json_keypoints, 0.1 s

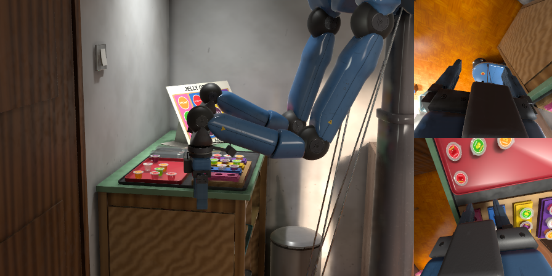R 529 -166 88, 23 -7 -97, -27 -96 1, 45. L 546 224 57, 0 0 -100, 0 -100 0, 94. Base. Camera 680 1712 524, -10 -98 -19, -99 10 1
{"right": {"points": [501.9, -157.8, 204.3, 537.8, -135.1, 87.5, 520.1, -197.3, 87.9]}, "left": {"points": [546.4, 224.4, 177.1, 546.3, 167.5, 57.1, 546.3, 281.5, 57.1]}, "base": [0.0, 0.0, 0.000]}

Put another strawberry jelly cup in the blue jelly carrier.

{"right": {"points": [555.0, -154.2, 204.9, 591.6, -131.5, 88.3, 573.9, -193.7, 88.5]}, "left": {"points": [545.7, 224.4, 177.5, 545.6, 167.4, 57.5, 545.6, 281.4, 57.6]}, "base": [0.0, 0.2, 0.000]}
